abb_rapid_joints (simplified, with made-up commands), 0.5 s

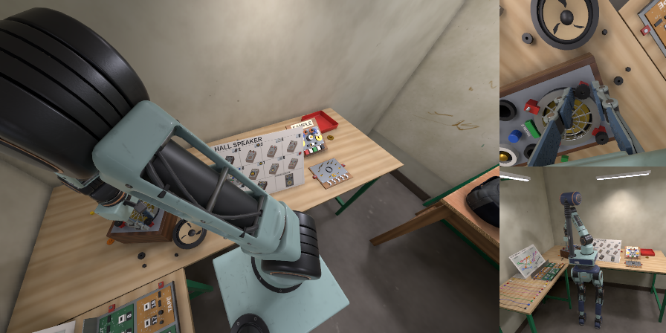R joints -59 33 -12 108 10 40 158, 340 359 953, 0 1 -100, -89 46 0, 33. Torso joints 419. Base. Head -24 52. Camera -12 104 1548, 56 -25 -79, -41 -91 0
MoveAbsJ [-58.6,33.0,-12.0,107.5,10.4,40.2,158.2], v10, fine, tool0;
g_MoveTo 33.2;
Set_torso [419.3];
Set_base [0.0,0.0,0.0];
Set_head [-24.1,52.1];

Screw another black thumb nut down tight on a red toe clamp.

MoveAbsJ [-57.5,29.7,-12.0,108.5,9.0,42.5,154.6], v60, fine, tool0;
Set_head [-24.0,52.0];
